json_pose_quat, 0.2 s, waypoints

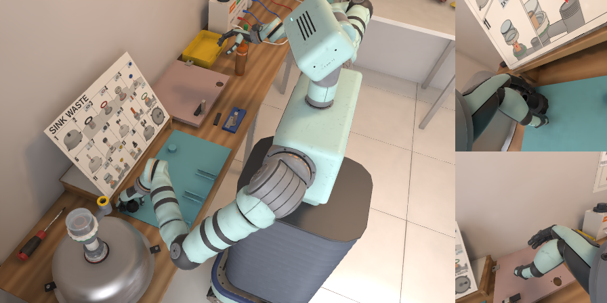R 421 -403 1059, 52 63 -57, 77 -64 0, 50, tips 13 8 105, 18 70 105, 4 71 105. L 496 210 783, 0 0 -100, -77 -64 0, 47, tips 13 -7 105, 20 -67 105, 6 -66 106. Base. Camera 30 681 1839, 19 -61 -77, -93 -37 6
{"right": {"position": [0.421, -0.403, 1.059], "rotation": [0.195, -0.803, -0.378, -0.418], "gripper": 0.050, "thumb": [0.013, 0.008, 0.105], "index": [0.018, 0.070, 0.105], "middle": [0.004, 0.071, 0.105]}, "left": {"position": [0.496, 0.210, 0.783], "rotation": [0.002, -0.906, 0.423, 0.002], "gripper": 0.047, "thumb": [0.013, -0.007, 0.105], "index": [0.020, -0.067, 0.105], "middle": [0.006, -0.066, 0.106]}, "base": [0.000, 0.000, 0.000]}

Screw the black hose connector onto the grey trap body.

{"right": {"gripper": 0.051, "index": [0.017, 0.070, 0.105]}, "left": {"gripper": 0.040, "thumb": [0.012, -0.009, 0.105], "index": [0.020, -0.062, 0.105], "middle": [0.006, -0.060, 0.106]}}
